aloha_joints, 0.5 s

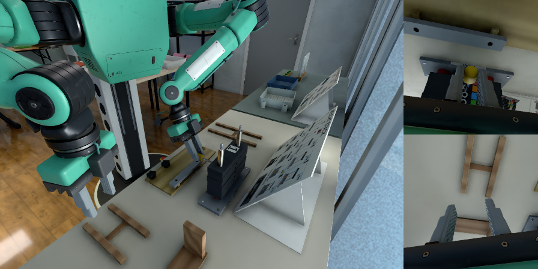R joints 103 59 -115 105 -87 75 -166, 564 -351 163, 0 0 -100, -50 87 0, 43. L joints 97 1 -124 106 -119 70 -53, 519 -45 76, 46 9 -88, -19 98 0, 19. Torso joints 571. Base. Camera 875 -399 462, -59 61 -53, 72 70 1
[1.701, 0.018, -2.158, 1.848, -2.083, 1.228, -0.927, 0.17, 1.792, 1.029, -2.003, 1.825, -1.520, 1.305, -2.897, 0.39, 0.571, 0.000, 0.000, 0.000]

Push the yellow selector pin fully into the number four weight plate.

[1.702, 0.036, -2.160, 1.807, -2.074, 1.200, -0.980, 0.08, 1.792, 1.030, -2.003, 1.825, -1.520, 1.304, -2.897, 0.39, 0.571, 0.000, 0.000, 0.000]
